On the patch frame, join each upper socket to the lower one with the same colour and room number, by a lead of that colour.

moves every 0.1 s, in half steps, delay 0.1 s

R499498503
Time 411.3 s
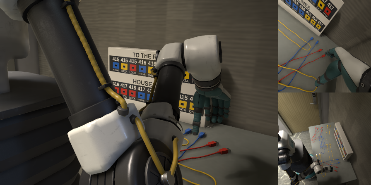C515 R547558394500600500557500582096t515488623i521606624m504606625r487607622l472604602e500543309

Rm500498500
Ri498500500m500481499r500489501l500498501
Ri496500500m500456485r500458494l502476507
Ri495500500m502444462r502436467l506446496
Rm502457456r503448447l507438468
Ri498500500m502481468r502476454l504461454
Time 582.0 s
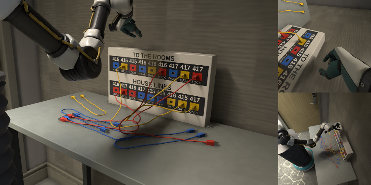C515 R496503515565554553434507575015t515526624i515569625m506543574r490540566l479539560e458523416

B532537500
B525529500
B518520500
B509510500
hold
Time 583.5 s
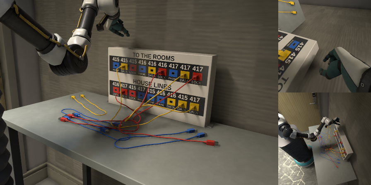C515 R483503531565554553434507575015t515526624i515569625m506543574r490540566l479539560e444523435

R475470457501498498500
R480478438504496495500
R492500430506496492500
R500510439505496494500
R502510456502496494500
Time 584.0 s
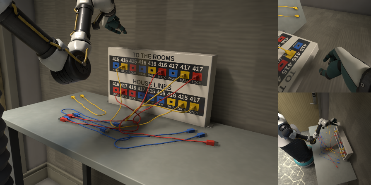C515 R480500519566550556432507573015t515526624i515569625m506543574r490540566l479539560e448527426

R501504480
hold
hold
hold
hold
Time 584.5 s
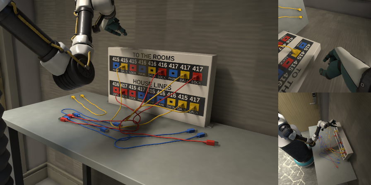C515 R481502515566549557431508572015t515526624i515569625m506543574r490540566l479539560e452530419

B499499504
B497496515
B493490530
B490485546
B487481558
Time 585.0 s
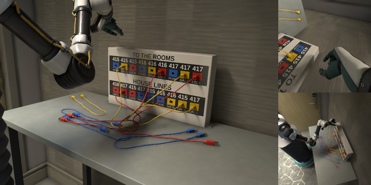C515 R475502520563549561427508568015t515526624i515569625m506543574r490540566l479539560e453530421

B485478568
R497496497 B484476572
B484476574
B485477569
B487480562
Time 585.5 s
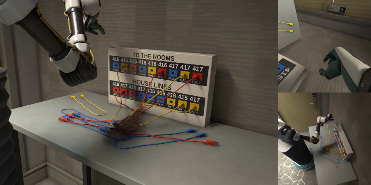C515 R450502534545549574413508548015t515526624i515569625m506543574r490540566l479539560e452530432

B489483551
B492488538
B495493522
hold
hold
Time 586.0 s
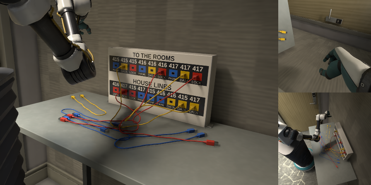C515 R434502539534549580407508535015t515526624i515569625m506543574r490540566l479539560e449530441

hold
hold
hold
hold
hold
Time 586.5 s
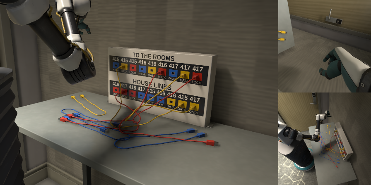C515 R434502540534549580407508535015t515526624i515569625m506543574r490540566l479539560e450530441

hold
hold
R495488476495498498500
R499484452488496494500
R520502435474492488500
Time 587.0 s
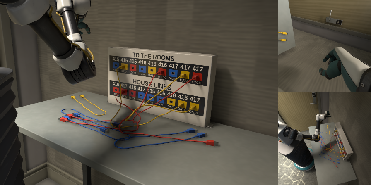C515 R433501537534551579407510534015t515526624i515569625m506543574r490540566l479539560e450530441

R541528429462488481500
R557544424451486477500
R561548419448486476500
R563550419447486477500
R560550418448486479500
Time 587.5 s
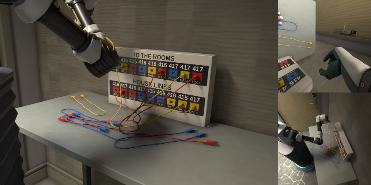C515 R446511518537570561408536516015t515526624i515569625m506543574r490540566l479539560e470521436

R560550418448488479500
R561548419450488480500
R564550420448488480500
R566548420449488482500
R566548420450488484500
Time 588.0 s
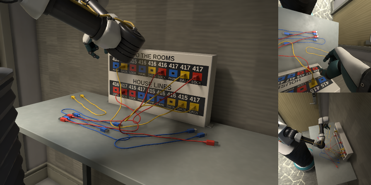C515 R462525496546583531416552486015t515526624i515569625m506543574r490540566l479539560e490507426

R564546420453488485500
R565548422451488486500
R566546421452490488500
R569546422454490487500
R571544421455490489500
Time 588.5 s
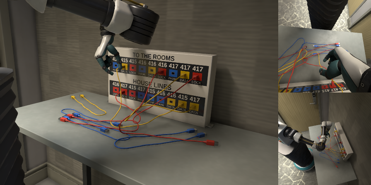C515 R480538475555584501426550455015t515526624i515569625m506543574r490540566l479539560e500494417

R572544423455490490500
R572542423458490491500
R574542422460490490500
R574540422461488492500
R575540421462488494500
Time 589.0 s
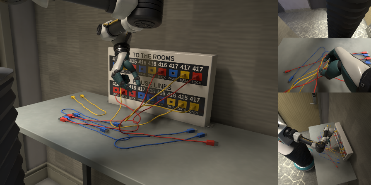C515 R499549454563574477435534433015t515526624i515569625m506543574r490540566l479539560e504482413

R575538421464490495500
R577536421467490496500
R579534420470488497500
R580532422470486499500
R581530423474486501500
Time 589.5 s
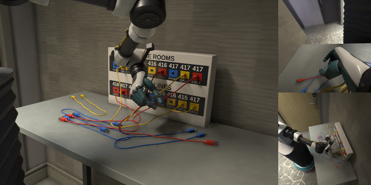C515 R520559434568563463443514419015t515526624i515569625m506543574r490540566l479539560e505481411

R583532424479486503500
R590532434484484503500
R596536449490482507500
R597540466496482511500
R594538492505480511500
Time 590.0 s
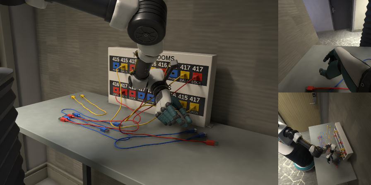C515 R544569418570560462454498411015t515526624i515569625m506543574r490540566l479539560e505491401

R580540515510480511500
R558536532509478509500
R534532539505480506500
R516522537504484503500
R505514529503488501500
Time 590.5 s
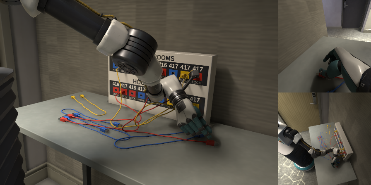C515 R561579423570568476469499405015t515526624i515569625m506543574r490540566l479539560e497512398

R497506517
R495500507502496499500
hold
hold
hold
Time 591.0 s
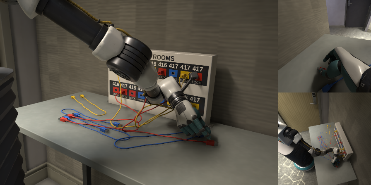C515 R561580426571568480473500404015t515526624i515569625m506543574r490540566l479539560e494516400

hold
hold
R495494503
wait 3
R502512504498496492500
R503530507497494484500
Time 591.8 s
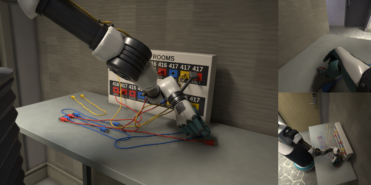C515 R561580427571568480473500404015t515526624i515569625m506543574r490540566l479539560e494516400

R499538507496494487500
R495528504
R494514501
hold
hold
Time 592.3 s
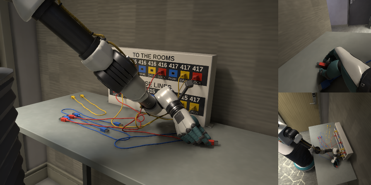C515 R562587428576562481476500403015t515526624i515569625m506543574r490540566l479539560e484526407

hold
Rt500504500i500496500
hold
Ri500495500
Rt500503500i501495500
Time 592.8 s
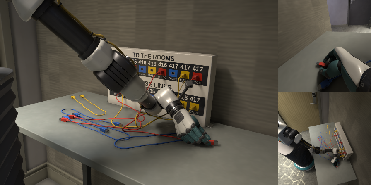C515 R562588428576562482476500403010t515529624i515565625m506543574r490540566l479539560e484526407

Rt500503500
Ri501495500
Rt500503500i500495500
Rt500503500
Rt499503500i500495500
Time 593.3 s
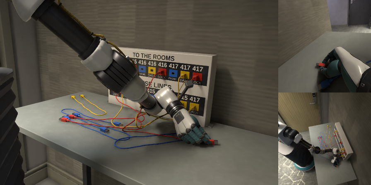C515 R562588428576562482476500403003t515533624i516559626m506543574r490540566l479539560e484526407

Rt500502499i501497499
Rt500508498i501491497m500500498r500500498l500501498
Rt501513496i502486495m500500497r500500497l500500497
R497488499t501514496i502486495
R498470501m500500497r500500497l500500497
